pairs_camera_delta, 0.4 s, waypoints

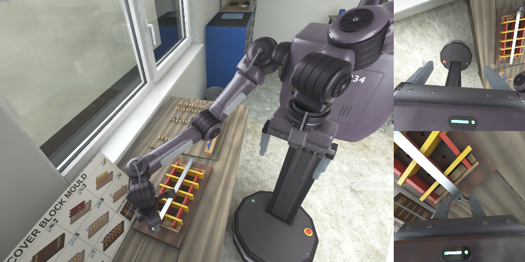R -158 344 769, 5 74 67, 49 56 -67, 41. L 210 68 470, 6 75 66, -80 -37 48, 110. Base. Camera 854, -5 -75 -66

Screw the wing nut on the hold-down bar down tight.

R: position x=+0 y=+0 z=+0 rotation rx=+0.6 ry=+8.2 rz=+7.2 grip=-10 | L: position x=+0 y=+0 z=+0 | base forward=+0 left=+0 turn_left=+0.0
